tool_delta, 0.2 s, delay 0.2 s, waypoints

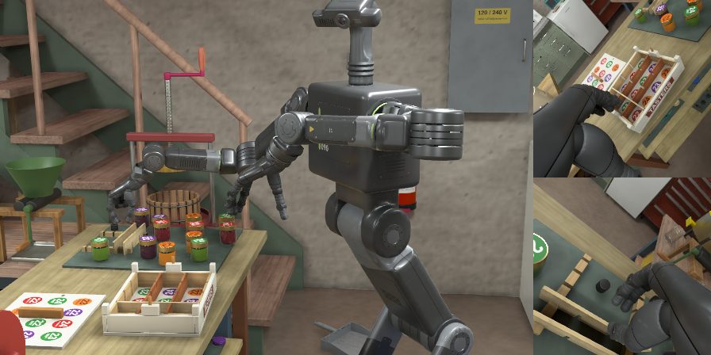R -460 647 2202, 0 100 0, -99 0 16, 19, tips 15 30 124, 24 64 125, 7 63 125, -10 40 66, -22 39 59. L -22 448 1565, 0 100 0, 87 0 -49, 96, tips 15 12 123, 21 -106 124, 4 -106 125, -13 -107 122, -28 -104 102. Base. Camera 740, 0 23 97, 100 2 0

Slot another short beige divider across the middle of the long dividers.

R500499512500500500499t500500500i500500500m500499500r500500500l500500500 L500500500501500500500 B500500500
